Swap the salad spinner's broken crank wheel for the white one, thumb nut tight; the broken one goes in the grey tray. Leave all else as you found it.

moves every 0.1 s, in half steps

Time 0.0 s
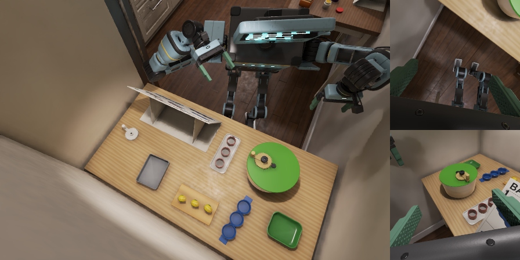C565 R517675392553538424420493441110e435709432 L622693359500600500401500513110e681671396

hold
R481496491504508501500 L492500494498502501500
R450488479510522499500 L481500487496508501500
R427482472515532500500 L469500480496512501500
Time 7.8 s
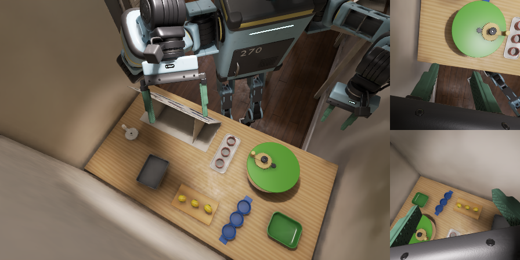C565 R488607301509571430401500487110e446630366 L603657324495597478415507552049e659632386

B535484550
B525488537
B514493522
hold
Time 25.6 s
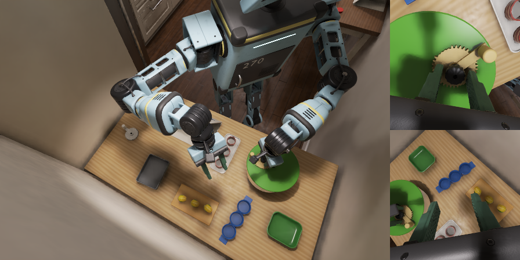C565 R508676291527584453413501451049e431654357 L560723316500600500482500598037e616662368

L500500500500606500500
L500500500500608500500e500494500
L500500500498608501500
L500498500498606501500
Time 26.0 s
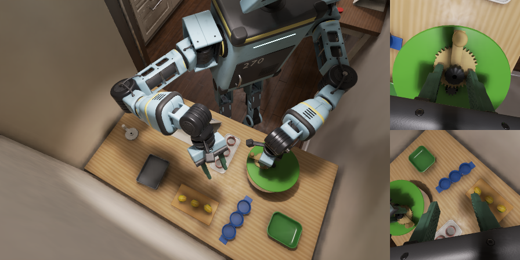C565 R508676291527584453413501451049e431654357 L560723316500600500549500587037e616661368

L500500500500606500500
L500500500500606500500e498494501
L500500500500606500500
L500500500500606500500
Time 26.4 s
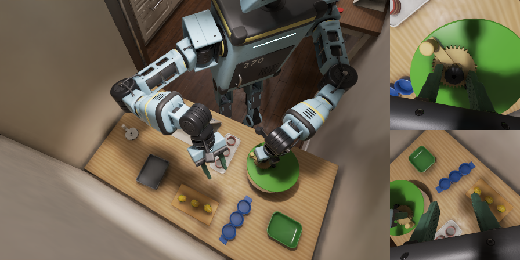C565 R508676291527584452413501451049e431654357 L560722316500600500599500517037e616660368

L500502500500606500500
L500500500500602500500e502496499
L500500500500566500500
L500500500500526500500
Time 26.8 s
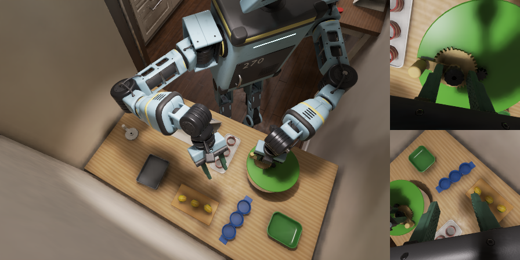C565 R508676291527584453413501451049e431654357 L560723316500600500591500459037e616660368

hold
L500500500500500500463
hold
hold
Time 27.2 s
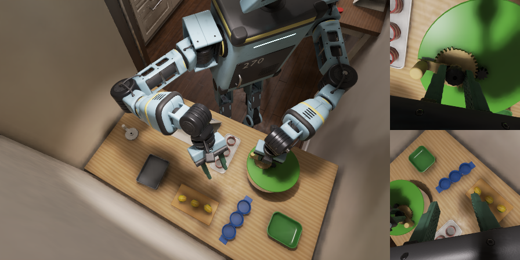C565 R508676291527584453413501451049e431654357 L560723316500600500591500458027e616660368

hold
hold
hold
L500500500500456500500
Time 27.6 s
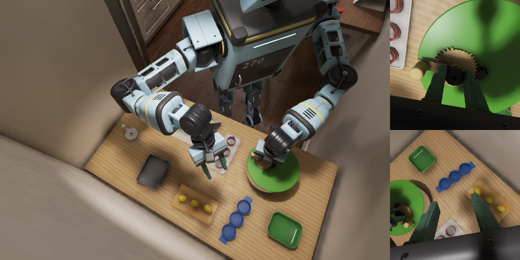C565 R508676291527584453413501451049e431654357 L560723316500600500592500462026e616660368

L500500500500412500500
L500500500500394500500e500498500
L500500500500394500500
L500500500500394500500
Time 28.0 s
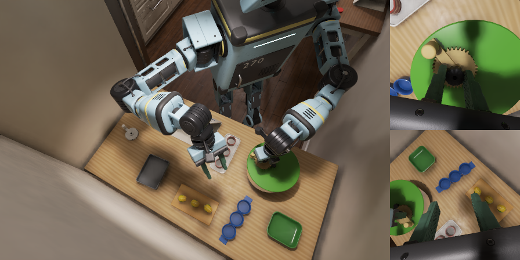C565 R508676291527584453413501451049e431654357 L560723316500600500593500537026e616661368

L500500500500392500500
L500500500500392500500e500498500
L500500500500394500500
L500500500500394500500
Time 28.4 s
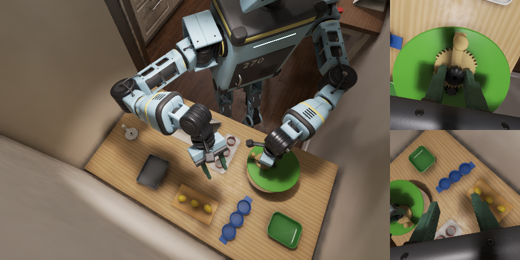C565 R508676291527584453413501451049e431654357 L560723316500600500539500592026e616661368

L500500500500394500500
L500500500500394500500e500500500
L500500500500392500500
L501500502500392500500
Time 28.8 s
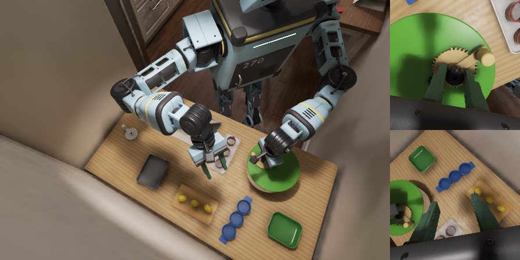C565 R508676291527584453413501451049e431654357 L560723316500600500461500592026e616662368

L501500502500394500500e500500500
L501502502502394499500
L500502500501394502500
L501502502500394500500e502502499
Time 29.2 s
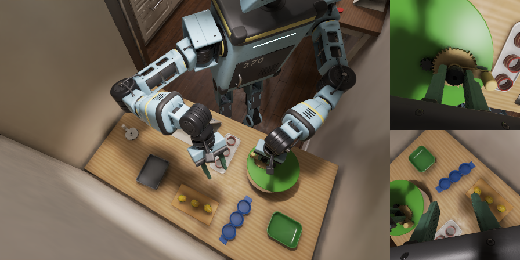C565 R508676291527584453413501451049e431654357 L560723316500600500407500538026e616662369

L501502502502394499500
L501502502501392502500
L501502502501392502500e502502499
L500502500502392501500
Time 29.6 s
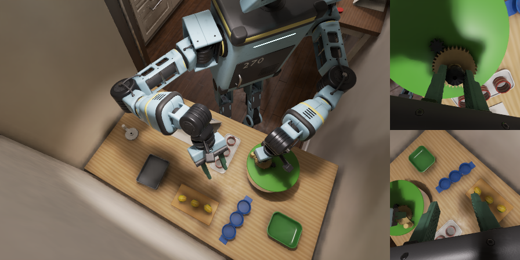C565 R508676291527584453413501451049e431654357 L560722316500600500408500460026e616663369

L498502501500394500500
L498502501500394500500
L500502500501394502500e502502499
L500502500500394500500
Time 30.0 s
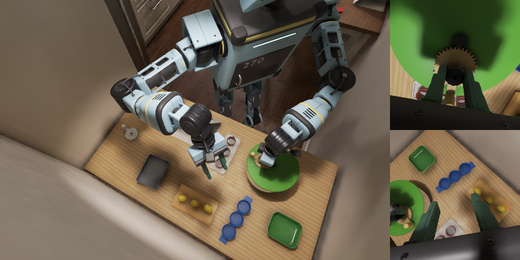C565 R508676291527584453413501451049e431654357 L560722316500600500463500407026e616663369

L499502498500392500500
L499502498500392500500
L500502500500400500500e502504499
L500502500500438500500
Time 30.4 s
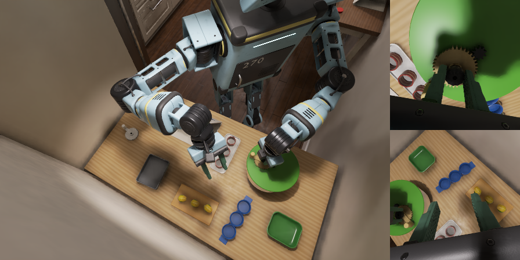C565 R508676291527584453413501451049e431654357 L560722316500600500536500407026e616665369

L500502500500478500500
hold
hold
L500502500500500500510
hold
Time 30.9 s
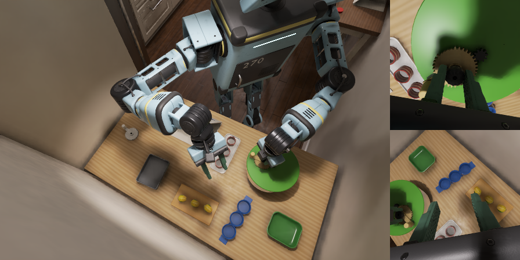C565 R508676291527584453413501451049e431654357 L560722316500600500540500408031e616665369

hold
hold
L499500498500508500500
L499500498500544500500
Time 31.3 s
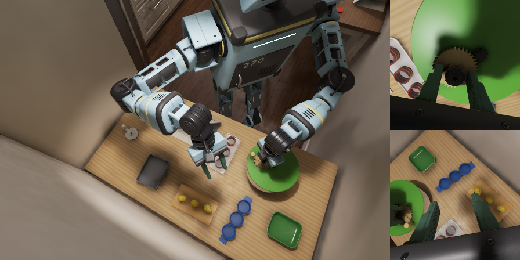C565 R508676291527584453413501451049e431654357 L560723316500600500539500408036e616665369

L500500500500584500500
L500500500500604500500
L500500500500606500500e501490498
L500500500500606500500
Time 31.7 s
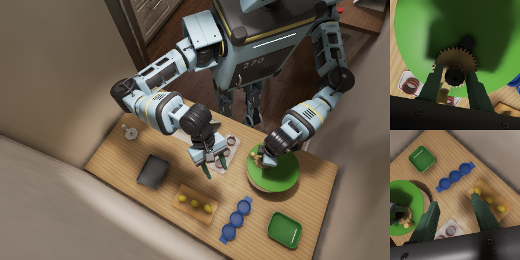C565 R508676291527584453413501451049e431654357 L560723316500600500470500405036e616664369

L500498500500606500500
L500498500500608500500
L500500500500608500500e500494500
L500500500500606500500
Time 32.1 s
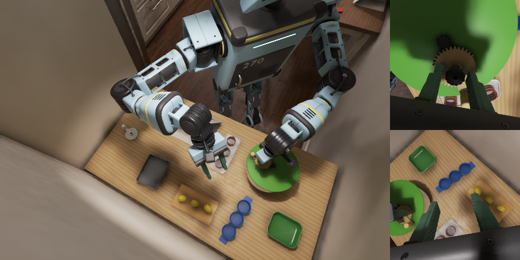C565 R508676291527584453413501451049e431654357 L560723316500600500411500455036e616663368

L500500500500606500500
L500500500500606500500
L500500500500608500500e500492500
L500500500500608500500
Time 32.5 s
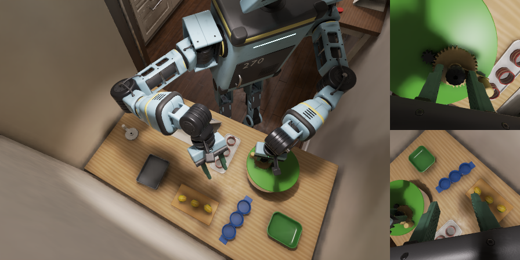C565 R508676291527584453413501451049e431654357 L560723316500600500405500531036e616662368

L500500500500606500500
L501502502500606500500
L500500500500606500500e500494500
L500500500500608500500
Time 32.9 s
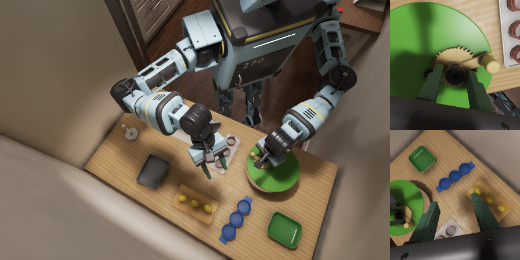C565 R508676291527584453413501451049e431654357 L560723316500600500456500590036e616662368

L500498500500608500500
L500500500500606500500
L500500500498606501500e500494500
L500500500498606501500
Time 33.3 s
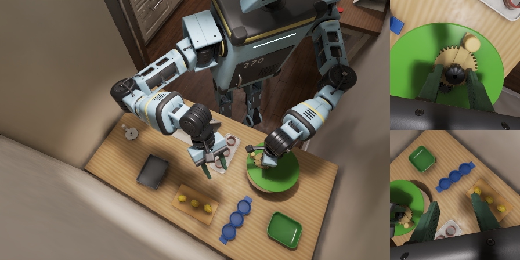C565 R508676291527584453413501451049e431654357 L560723316500600500533500594036e616661368

L500498500500606500500
L500502500500608500500
L500500500500608500500e501496498
L500500500500606500500
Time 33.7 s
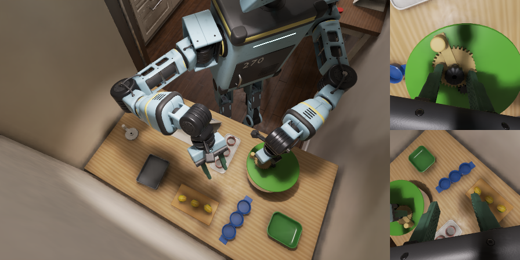C565 R508676291527584453413501451049e431654357 L560722316500600500590500543036e616661368

L500500500500606500500
L500498500498606501500
L500500500500600500500e502494499
L500500500500564500500
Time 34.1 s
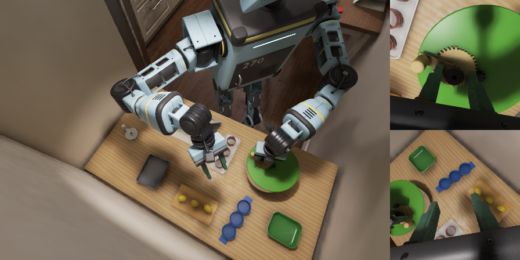C565 R508676291527584453413501451049e431654357 L560722316500600500597500476036e616661368

hold
hold
L500500500500500500463
hold
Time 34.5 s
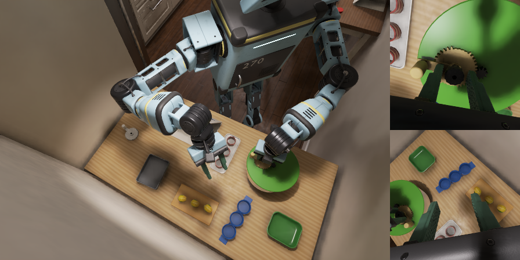C565 R508676291527584453413501451049e431654357 L560722316500600500591500458031e616660368

hold
hold
hold
hold
L500500500500456500500
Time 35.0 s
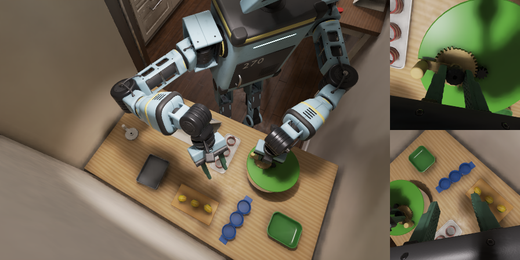C565 R508676291527584453413501451049e431654357 L560722316500600500591500458026e616660368

L500500500500412500500
L500500500500394500500e499500502
L500500500500392500500
L500500500500394500500
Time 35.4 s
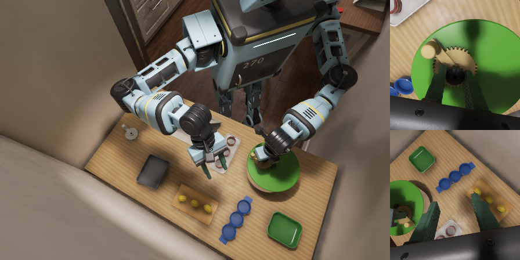C565 R508676291527584453413501451049e431654357 L560722316500600500593500537026e616661368

L500500500500394500500e500500500
L500500500500394500500
L500500500500392500500
L500500500500392500500e502500499
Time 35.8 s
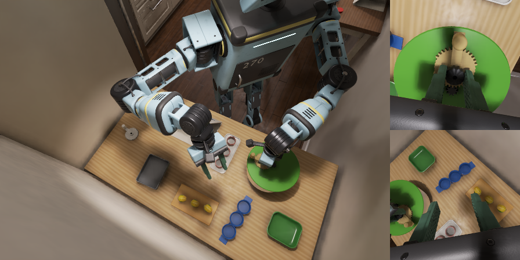C565 R508676291527584453413501451049e431654357 L560722316500600500539500592026e616661368

L501500502500394500500
L501500502500394500500
L502502501502394499500e500502500
L502502499500392500500
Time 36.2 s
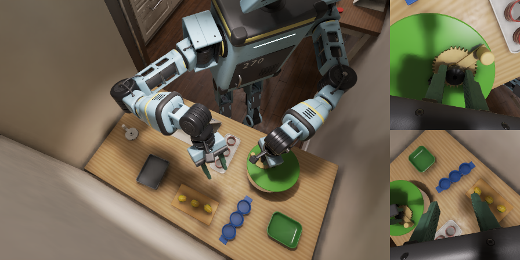C565 R508676291527584453413501451049e431654357 L560722316500600500462500593026e616661368

L502502501500392500500
L502502501501394502500e502502499
L502502501501394502500
L502502501502392499500
